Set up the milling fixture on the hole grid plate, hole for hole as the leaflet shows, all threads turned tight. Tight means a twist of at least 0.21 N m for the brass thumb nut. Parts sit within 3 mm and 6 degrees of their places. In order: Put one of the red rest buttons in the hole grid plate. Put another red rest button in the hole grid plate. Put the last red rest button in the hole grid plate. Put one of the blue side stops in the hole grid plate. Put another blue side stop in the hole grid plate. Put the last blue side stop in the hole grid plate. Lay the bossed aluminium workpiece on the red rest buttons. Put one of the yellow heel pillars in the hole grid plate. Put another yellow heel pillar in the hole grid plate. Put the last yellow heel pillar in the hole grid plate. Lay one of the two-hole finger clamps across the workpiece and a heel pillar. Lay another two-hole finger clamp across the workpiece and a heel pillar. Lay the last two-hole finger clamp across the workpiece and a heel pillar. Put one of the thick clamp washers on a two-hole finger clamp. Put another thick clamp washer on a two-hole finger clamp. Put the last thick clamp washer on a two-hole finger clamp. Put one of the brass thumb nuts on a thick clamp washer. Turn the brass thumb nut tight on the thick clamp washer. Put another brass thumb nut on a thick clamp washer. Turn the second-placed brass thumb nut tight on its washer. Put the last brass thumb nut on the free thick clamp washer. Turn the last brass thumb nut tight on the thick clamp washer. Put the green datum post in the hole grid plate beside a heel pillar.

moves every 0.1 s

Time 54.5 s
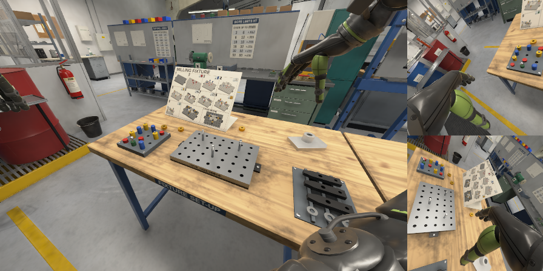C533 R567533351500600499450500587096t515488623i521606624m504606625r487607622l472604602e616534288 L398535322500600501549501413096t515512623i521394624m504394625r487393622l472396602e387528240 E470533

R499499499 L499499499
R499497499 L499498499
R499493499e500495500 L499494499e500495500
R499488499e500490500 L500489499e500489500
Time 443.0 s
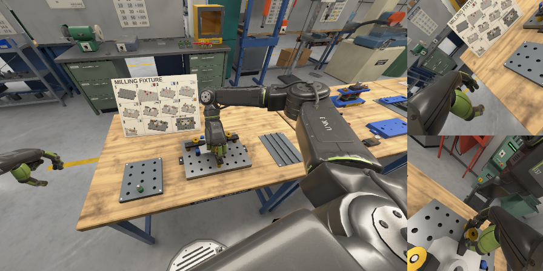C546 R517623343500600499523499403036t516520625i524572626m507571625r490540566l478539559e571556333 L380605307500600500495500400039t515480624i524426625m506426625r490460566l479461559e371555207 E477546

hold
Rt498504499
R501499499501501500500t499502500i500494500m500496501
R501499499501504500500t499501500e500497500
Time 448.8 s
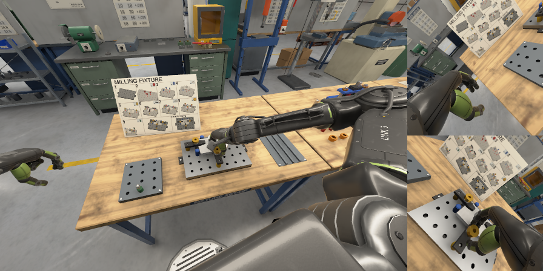C546 R517623343502600499445501584035t515521624i524571625m506571625r490543556l478542550e602551317 L380605307500600500495500400039t515480624i524426625m506426625r490460566l479461559e370554207 E477546

R501498499500460501500
R500498499500466501500i500498500
R500499499499468501500m500499499e503492496
R501499499499470501500i500498500m500498499
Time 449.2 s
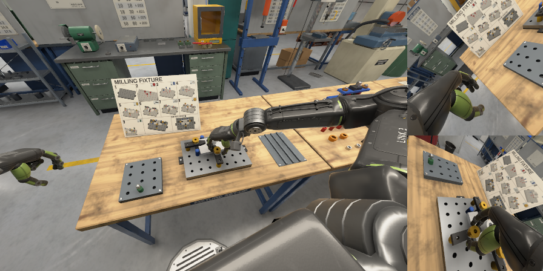C546 R517623343501600499411501545034t515521624i524570626m506571625r490543556l478542550e607548312 L380605307500600500495500400039t515480624i524426625m506426625r490460566l479461559e370554207 E477546

R501499500500472500500e500502501
R501499499501472500500i500499500e498511503
R501499499500469500500i501500500e496515506
R501499499500465500500i500501500e490518511
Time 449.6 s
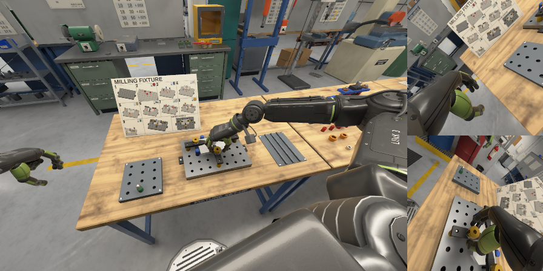C546 R517623343501600500400501502034t515521624i525569626m506571625r490543556l478542550e606552313 L380605307500600500495500400039t515480624i524426625m506426625r490460566l479461559e370555207 E477546

R500499498500462500500i500501500m501498500
R500499498500457500500
R500499499500451500500
R500499499499448500500
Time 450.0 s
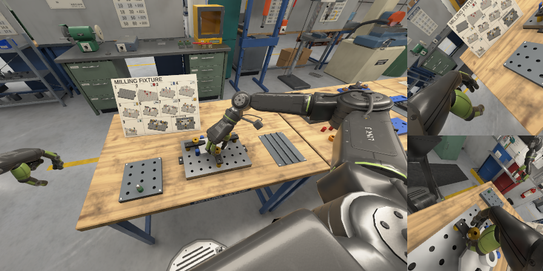C546 R517623343500600500422500438033t515521624i525570626m507569625r490543556l478542550e597556321 L380605307500600500495500400039t515480624i524426625m506426625r490460566l479461559e370554207 E477546

R500499499500447500500m499500500
R501499499500447500500i500502500m499502500r500499501l500499501e457500523
R501499499500448499500t500501500r500499502l501497503
R500499499501452499500r500497504l501498505e461495515
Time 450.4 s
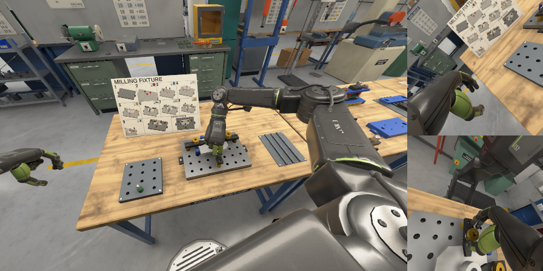C546 R517623343499600499489499401035t515521625i525572626m506571625r490542557l478540552e579557330 L380605307500600500495500400039t515480624i524426625m506426625r490460566l479461559e370554207 E477546

R501500499501458499500
R501499500501472499500r500499503
R501499499501488499500
R502499499t499503499
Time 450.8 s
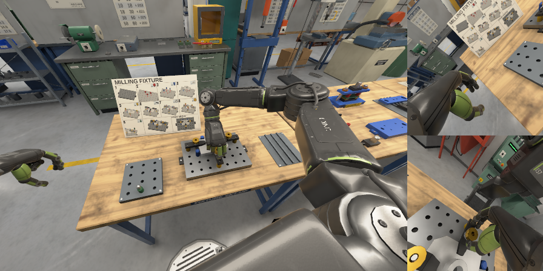C546 R517623343500600499523500403036t516520625i525572626m506571625r490541561l479540556e571557333 L380606307500600500495500400039t515480624i524426625m506426625r490460566l479461559e371555207 E477546

Rt499503499r500500501
Ri499498500m500499500r500500504l500500503
R501499500500502500500t500501500i499494500m500496500r500500505l500499504
R501499499500505500500
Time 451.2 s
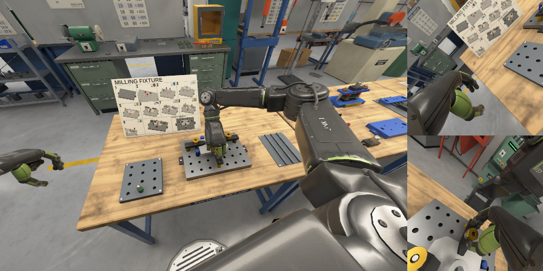C546 R517623343500600499521499402033t515520624i524568626m506569625r490540565l478539559e571557333 L380606307500600500495500400039t515480624i524426625m506426625r490460566l479461559e371555207 E477546

R501499499501513500500i500494500m500496500r500500502e506498498 Le500501502
R501499499501524500500t500501500i500496500m500495500
R502499500500536500500t501505499i500498499m500499499
R502500500500545501500t501510499i499497499m500498499r500500497l501501498e533501488
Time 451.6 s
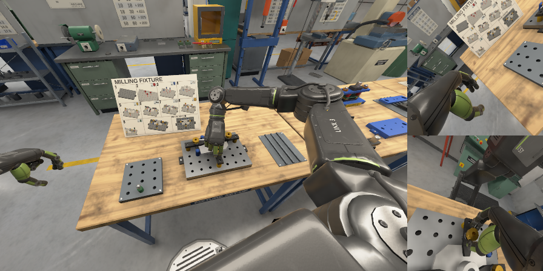C546 R517623343501600500478500402028t515521624i524563625m506565625r490540566l478539560e578557331 L380605307500600500495500400039t515480624i524426625m506426625r490460566l479461559e371554207 E477546

R502500500500550501500t501515497i499496498m500497498
R502499499500552501500r500500497l501501497
R501499499500553501500t502513497i499493498m500493498r500500497l501500497e541497476 Le501500502
R501499499501553501500t503512498r500500497
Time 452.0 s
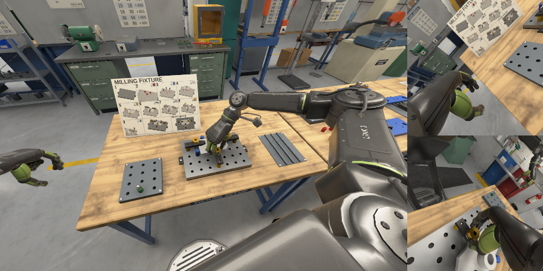C546 R516623343501600500415501447025t513525624i523564625m507566625r490540562l479540556e595555322 L380605307500600500495500400039t515480624i524426625m506426625r490460566l479461559e370553207 E477546

R502499499501550501500t504512498m499492498r500500497l500500498
R502499499500543501500r500500497l500500498e523492480
R503500499500539500500l500500498 Le499504502
R503500499501536500500i499492498m500491497r500501497l500501498
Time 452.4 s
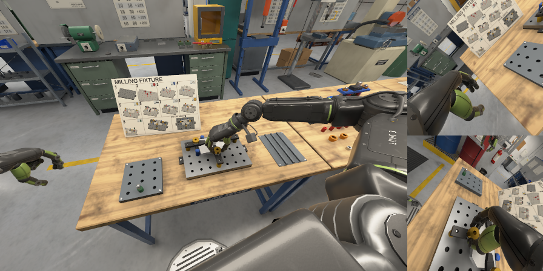C546 R517623343501600500400501509024t514526624i523565625m506566625r490540559l479540553e606553314 L380605307501600500495500400039t515480624i524426625m506426625r490460566l479461559e370554207 E477546

R503500498501533500500
R503500498500532500500e506505494
R503500498500533500500t502510497i499491497r499501499l500501499
R504500498500534500500
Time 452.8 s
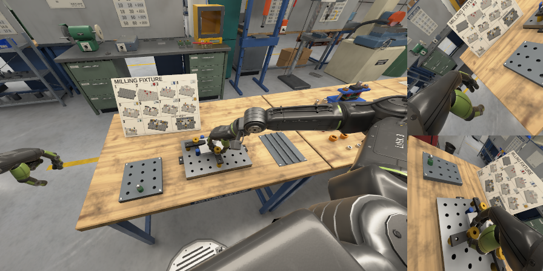C546 R516623343500600499417500555024t515527624i524565625m506567626r490542557l478541552e609554311 L380605307500600500495500400039t515480624i524426625m506426625r490460566l479461559e371555207 E477546

R504500498501534500500
R503500498501537499500t502509498i498490497r500501499l500501499
R503500498500543500500
R503500498500548500500
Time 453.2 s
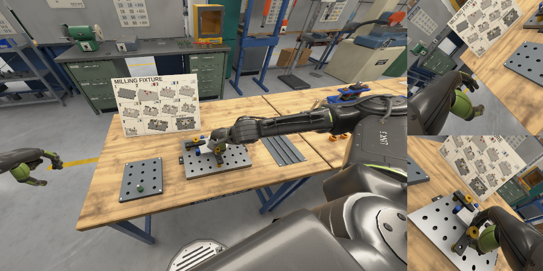C546 R517623343499600499462500593024t516527624i524566625m506567625r490542556l478542551e604556315 L380605307500600500495500400039t515480624i524426625m506426625r490460566l479461559e371555207 E477546

R503500498500551500500e457502532
R503500497500552499500
R504500497500553499500
R503500496500551499500e451506522
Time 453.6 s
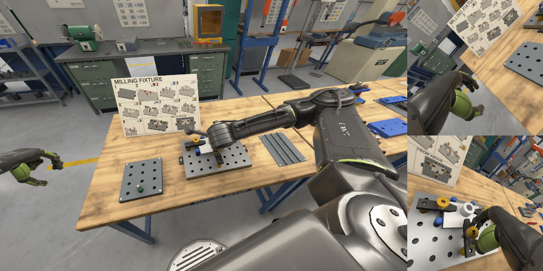C546 R517623343499600500539500592024t518526624i524566625m506565625r490542556l478542551e585558328 L380605307500600500495500400039t515480624i524426625m506426625r490460566l479461559e371555207 E477546

R503500496500545499500t498509498i498489497r500501500e456493517
R503500496499535499500e467486511 Le501499502
R503499496499518499500e483491505
Rt496510497m500493497
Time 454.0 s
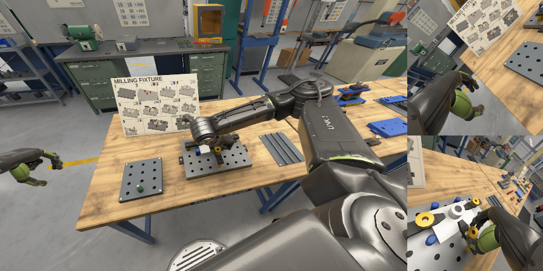C546 R517623343499600501573500568024t518526624i524565625m506565625r490543556l478542551e572555332 L381605307500600500495500400039t515480624i524426625m506426625r490460566l479461559e371554206 E477546

hold
hold
R501499499500500500500
hold
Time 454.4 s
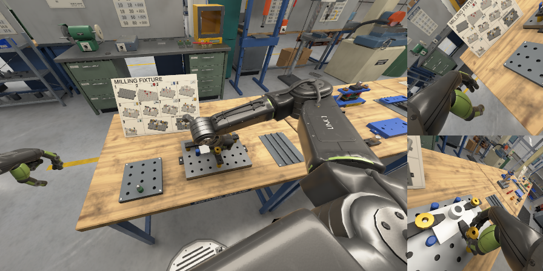C546 R517623344499600501574500568024t516525624i524564625m506564625r490543556l478542551e572555333 L380605307500600500495500400039t515480624i524426625m506426625r490460566l479461559e371554207 E477546

hold
hold
R501499499500500500500
hold
R501499499
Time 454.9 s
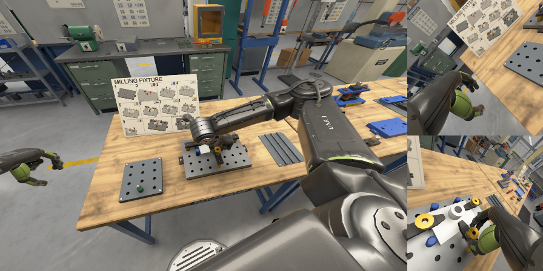C546 R517623344498600501574500567024t516525624i524564625m506564624r490543556l478542551e572555333 L380605307500600500495500400039t515480624i524426625m506426625r490460566l479461559e371554207 E477546

hold
R501499499500500500500
hold
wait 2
R501499499500499500500t498511498i499493498m500495498
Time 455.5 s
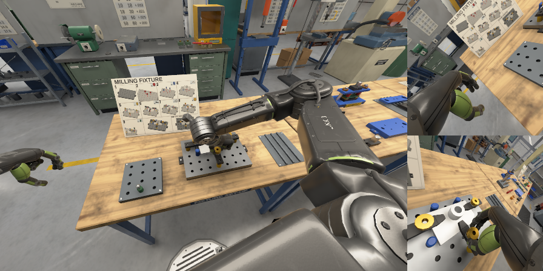C546 R517623344499600501574500567024t515524624i524563625m506564624r490543556l478542551e572555333 L380605307500600500495500400039t515480624i524426625m506426625r490460566l479461559e371554207 E477546

R502499497500496499500t499505499i499496499m500497499
R502499495499491498500t500499500i500501500m500501500
R502499495499482498500t500497500i500502500m500502500
R502499496500471499500t500496500i500502500m500503500
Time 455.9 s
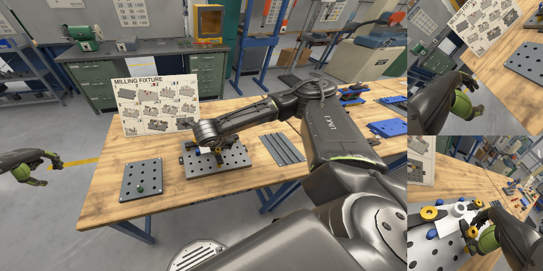C546 R517623343501600500559500581029t515523624i525568626m506566625r490543556l478542551e574554332 L380605307500600500495500400039t515480624i524426625m506426625r490460566l479461559e371554207 E477546

R502499498500460500500t500497500e532493488
R501499499499451500500t500501500
R501499499500448500500i499498499e549495475
R501499499500447500500i499497499
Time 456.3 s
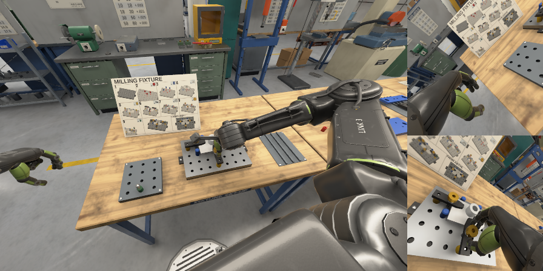C546 R517623343501600500490500599032t515523624i524570626m506568625r490543556l478542551e590552325 L380605307500600500495500400039t515480624i524426625m506426625r490460566l479461559e370554207 E477546

R500499499500449500500i499496499
R500499498500451500500i499495499e534498472
R500499498500457500500i499495499
R500499498499463501500i499494499m500499499e512495487
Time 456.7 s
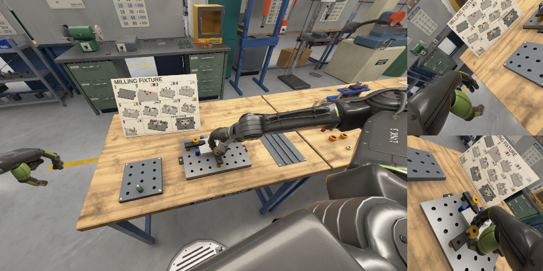C546 R517623343501600500429501570031t515523624i524569625m506569625r490543556l478542551e605551314 L380605307500600500495500400039t515480624i524426625m506426625r490460566l479461559e370554207 E477546

R500499498499466501500m500498499
R501499498500469501500
R502499498500471500500i500495498
R502499499499471500500m500497499e498505503
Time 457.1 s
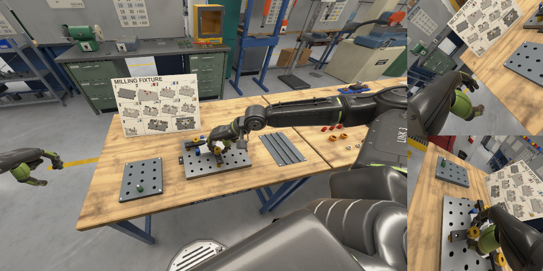C546 R517623343501600500405501530030t515523624i524567625m506569625r490543556l478542551e607548312 L380605307500600500495500400039t515480624i524426625m506426625r490460566l479461559e370554207 E477546

R501499499499471500500e497513505
R501500498500468500500i500496499m501497499e495517507
R502500498500463500500e489518512
R502499498499459500500i500497500
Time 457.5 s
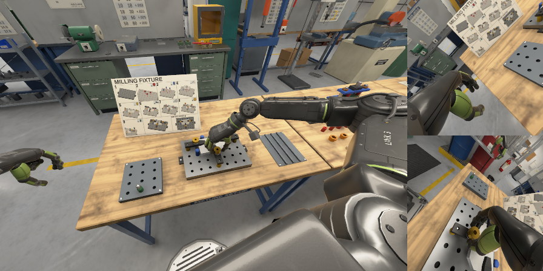C546 R517623343501600501402501479029t515523624i524566624m506569624r490543556l478542551e604555315 L380605307500600500495500400039t515480624i524426625m506426625r490460566l479461559e370554207 E477546

R501499499499454500500
R501499499499450500500m500497500
R501499499499448499500i499499500
R500499499499447499500i499501501e456501525
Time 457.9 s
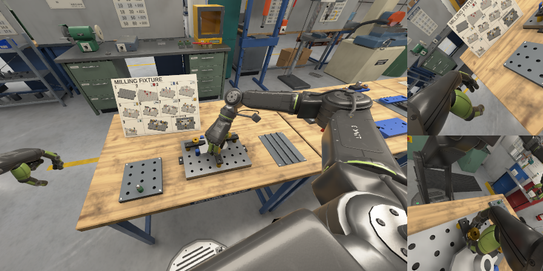C546 R517623343500600500444500417028t515523624i524564624m507567625r490543556l478542551e591558325 L380605307500600500495500400039t515480624i524426625m506426625r490460566l479461559e370554207 E477546

R500499499500447500500i500502501
R500499499500449500500i500503501e459495518
R500499498500455499500m500501500
R500498498500464499500i500501500e472494508
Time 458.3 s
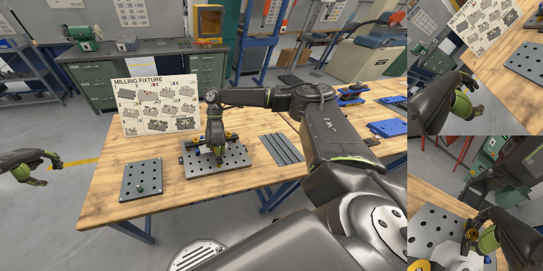C546 R517623343500600500512500401031t516521624i523567626m506566624r490543556l478542551e574557332 L380605307500600500495500400039t515480624i524426625m506426625r490460566l479461559e371554207 E477546

R501499498500480499500m500502500
R501499499t498503499
Rt498504499
hold
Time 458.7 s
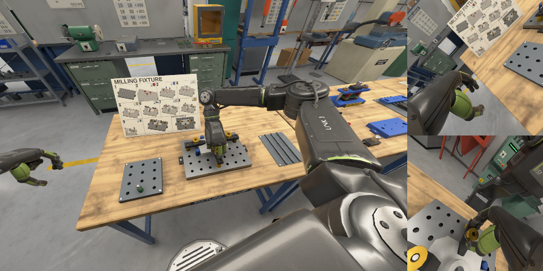C546 R517623343500600499524499403032t516521624i524567625m506568624r490543556l478542551e570556333 L380605307500600500495500400039t515480624i524426625m506426625r490460566l479461559e370554207 E477546

R500499499501501500500t498501500i500496500m500497501r500497510l501497509
R500499499501503500500
R501499499500508500500i500497500m500496501
R501500499500519501500t500504500m500500499l500500502
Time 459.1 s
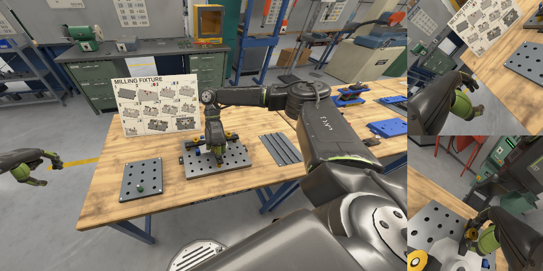C546 R517623343501600500514500401029t515520624i524564626m506564626r490540566l479539560e571556333 L380605307500600500495500400039t515480624i524426625m506426625r490460566l479461559e371554207 E477546

R501500499500530501500t501510499i500497499m500499499r500500499l500500498
R502500499500541500500t502515497i499495498m500497498r500500497e530501490
R502499499501549500500t502515497i499495498l501500497
R502499499501552501500t503516497i499494498m499494498r500500497l501501497e542499481
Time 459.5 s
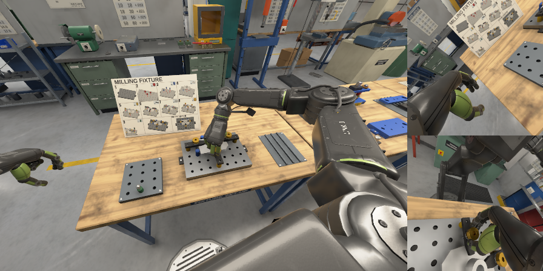C546 R517624343501600500451501413025t513524624i523563625m507565624r490540563l479539557e584557328 L380605307500600500495500400039t515480624i524426625m506426625r490460566l479461559e371554207 E477546

R502499499500553501500t504514497i499493498r500500497
R502499499500554501500l500500498
R502499499500552501500r500500497l500500498e535495475 Le500501502
R503499498500546501500i499492498l500500498
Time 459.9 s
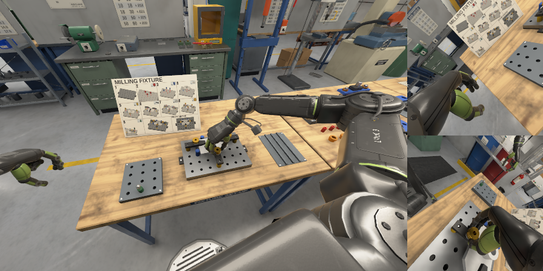C546 R516624343501600500404500473024t513525624i524563625m506565625r490540560l479540554e600556318 L380605307500600500495500400039t515480624i524426625m506426625r490460566l479461559e370554207 E477546

R503499498501540500500e520492482
R503500498501537500500r500501498l500501498
R503500498500534501500t505511498m500491497
R503500498500532500500e507493493
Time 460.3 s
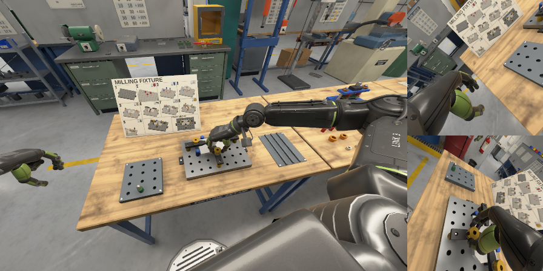C546 R517624343500600500404500526024t514526624i524564626m506566625r490541557l478541552e608554312 L380606307500600500495500400039t515480624i524426625m506426625r490460566l479461559e371554207 E477546

R503500498500531500500i498490497r500501499l500501499
R503500497500531500500
R503500497500532500500
R503500497500533500500t503510498r499501499
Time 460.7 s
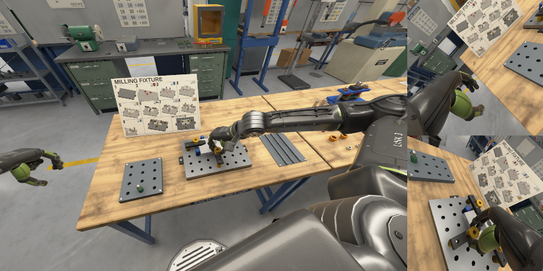C546 R517623343500600499426500568024t515527624i524565626m506566625r490542557l478542551e608553311 L380605307500600500495500400039t515480624i524426625m506426625r490460566l479461559e371554207 E477546

R503500497500538500500
R503500497500544500500e476501522
R503500497500548499500
R503500497500551499500e453499533
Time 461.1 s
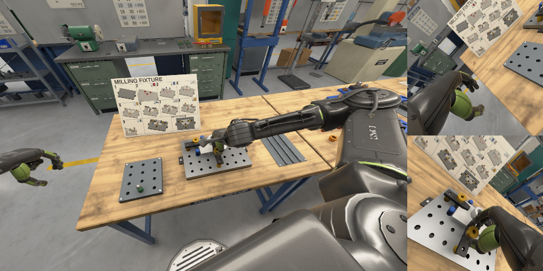C546 R517623343499600499484501599024t516527624i524566626m506566625r490542556l478542551e598554320 L380605307500600500495500400039t515480624i524426625m506426625r490460566l479461559e371554207 E477546

R503500497500553500500
R502500497500553499500t499509498r500501500
R502500496500550499500e454509521
R502500496500543499500e462502515
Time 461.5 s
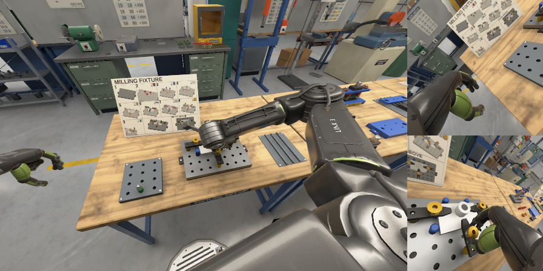C546 R517624343499600500558500582024t517526624i524565626m506565625r490543556l478542551e578557331 L380605307500600500495500400039t515480624i524426625m506426625r490460566l479461559e371554207 E477546

R502499496500531499500e472495509 Le500499502
R502499496500515499500e484496504
Rt498510497e494499501
Le500499502
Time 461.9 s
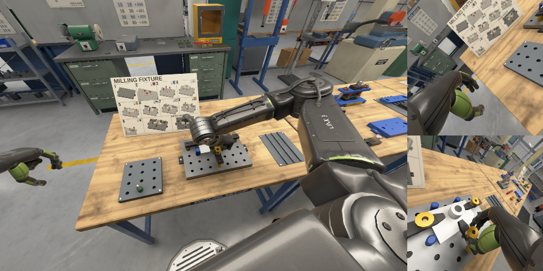C546 R517622343500600501573500568024t517526624i524565626m506564625r490543556l478542551e571553333 L380604307500600500495500400039t515480624i524426625m506426625r490460566l479461559e371553206 E477546

hold
hold
hold
R501499499500500500500t497511498m501494498
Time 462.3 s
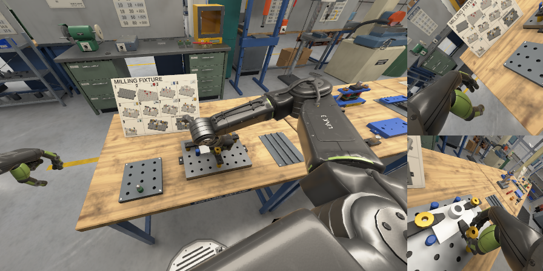C546 R517623343500600501573500568024t517526624i524565626m506564625r490543556l478542551e571554333 L380605307500600500495500400039t515480624i524426625m506426625r490460566l479461559e371553207 E477546

R501499499
hold
hold
R501499499500500500500
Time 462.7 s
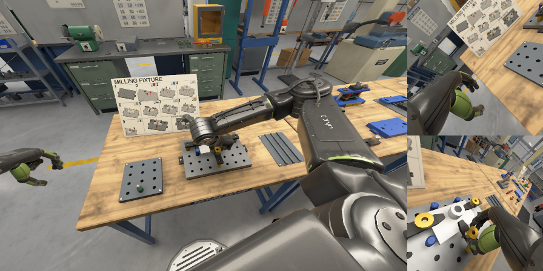C546 R517623344499600501574500568024t515525624i524564626m507564625r490543556l478542551e571554333 L380605307500600500495500400039t515480624i524426625m506426625r490460566l479461559e371553207 E477546

hold
R501499499
hold
R501499499500500500500
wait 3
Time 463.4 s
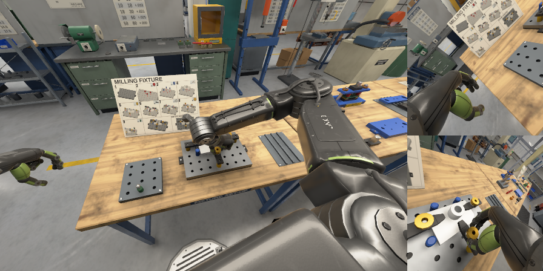C546 R517623344499600501574500567024t515525624i524564626m507564625r490543556l478542551e571554333 L380605307500600500495500400039t515480624i524426625m506426625r490460566l479461559e371553207 E477546

R501499497500496500500t499510498i498492498m500495498
R502499496499491499500t499504499i499497499m500498499
R502500496499482499500t500499500i500501500m500501500
R502500496500471499500t499497500i500502500m500503500
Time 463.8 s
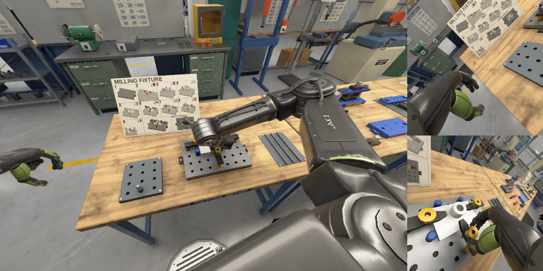C546 R517623343500600500563500577026t515525624i524566626m506565625r490543556l478542551e574554332 L380605307500600500495500400039t515480624i524426625m506426625r490460566l479461559e371553207 E477546

R501499497500460500500t499495500i500503500m500505500e530491489
R500499499500451500500t500496500
R500499500500447500500t500498500
R501499499500447500500i499499499
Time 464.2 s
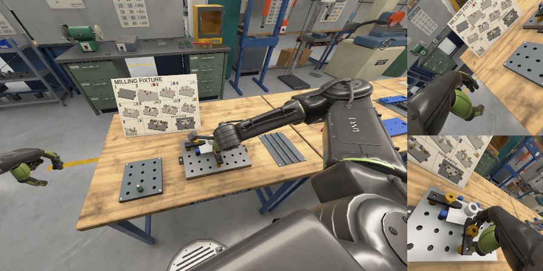C546 R517624343501600499500501600035t515520624i525571626m506570625r490543556l478542551e590551325 L380605307500600500495500400039t515480624i524426625m506426625r490460566l479461559e370553207 E477546

R501498499500448500500e546498468
R501498499500450500500i499498499
R500498499500456501500i500497499e522494479
R500499498500463501500
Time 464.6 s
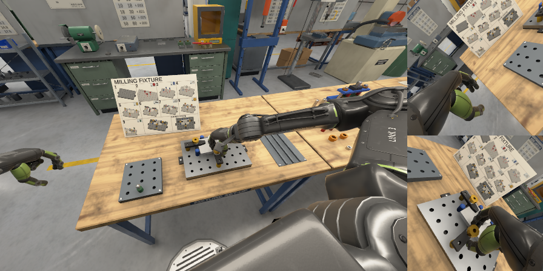C546 R517624343501600499433501574036t515520624i524571625m506571625r490543556l478542551e605550314 L380605307500600500495500400039t515480624i524426625m506426625r490460566l479461559e370553207 E477546

R500499498500467501500m500498500
R500499498500469501500i500497500
R501498499500471500500
R501498500500472500500m501497499e499505502
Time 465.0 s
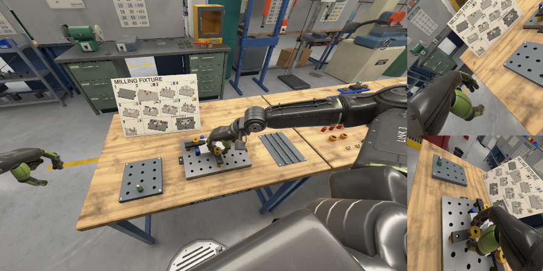C546 R517623343501600500407501536035t515520624i524569625m506571626r490543556l478542551e606547312 L380605307500600500495500400039t515480624i524426625m506426625r490460566l479461559e370553207 E477546

R501499500500472500500m501497499e498514504
R501499499500468500500e495517507
R501499498500464500500i500501500m500497499e490517511
R501499498499460500500
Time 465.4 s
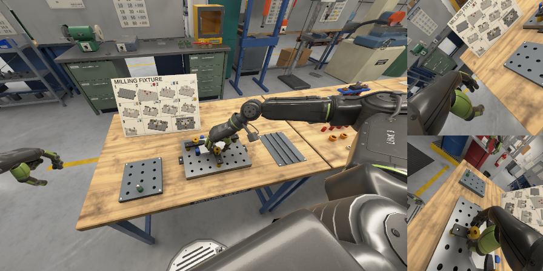C546 R517623343501600500401501489033t515520624i524568625m507570625r490543556l478542551e604554315 L380605307500600500495500400039t515480624i524426625m506426625r490460566l479461559e370553207 E477546

R500499499499455500500
R500499499500450500500
R500499499500447500500
R500499499500447500500e458501524
